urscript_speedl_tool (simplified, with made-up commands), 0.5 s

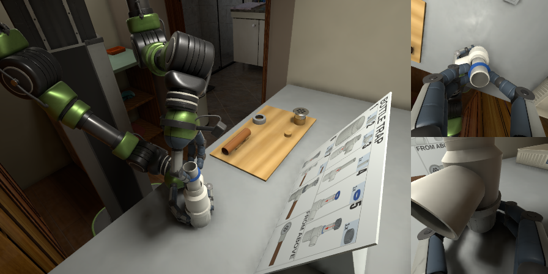R -70 518 389, 45 30 -84, -88 1 -47, 49, tips 0 -33 145, 12 33 146, -12 33 146. L -69 365 382, 0 100 -1, -36 -1 -93, 29, tips 0 22 145, 12 -24 146, -12 -23 146. Base. Camera 544, -6 59 81, 100 10 0

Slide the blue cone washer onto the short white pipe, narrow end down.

right: speedl(in_tool([0.000, 0.000, 0.000, 0.00, 0.00, 0.00]), a=5)
right: rq_move(185)
right: set_thumb([0.000, 0.000, 0.000])
right: set_index([0.000, 0.000, 0.000])
right: set_middle([0.000, 0.000, 0.000])
left: speedl(in_tool([0.000, 0.000, 0.055, 0.00, 0.00, 0.03]), a=5)
left: rq_move(228)
left: set_thumb([0.000, -0.006, -0.002])
left: set_index([0.000, 0.007, -0.002])
left: set_middle([0.000, 0.009, -0.003])
set_base([0.000, 0.000, 0.000])
